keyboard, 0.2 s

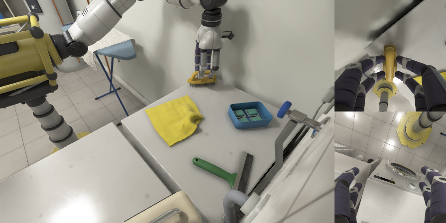R -719 432 275, 0 100 0, 48 0 88, 202, tips 30 -117 235, 29 116 235, -29 116 235, -29 -116 235. L 180 467 784, 0 100 0, 5 0 -100, 33, tips 29 30 234, 29 -29 235, -29 -29 235, -29 29 235. Camera 1396, -3 69 72, 100 4 0

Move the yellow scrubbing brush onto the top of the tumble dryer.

L> x8 thumb 0 -2 0 index 0 3 0 middle 0 3 0 ring 0 -3 0
